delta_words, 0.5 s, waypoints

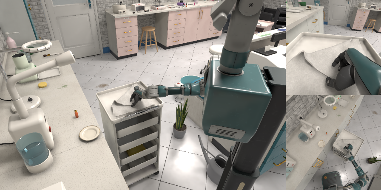R -86 783 1047, -54 84 -3, -22 -10 97, 21, tips 16 22 124, 15 72 125, 6 44 74, -10 41 66, -21 39 59. Camera 1610, -1 57 82, 100 1 0

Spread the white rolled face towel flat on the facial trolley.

R left 1 down 1 away 6 tipaway 0 close 20t500515498i502487498m500500495r500500495l501501495
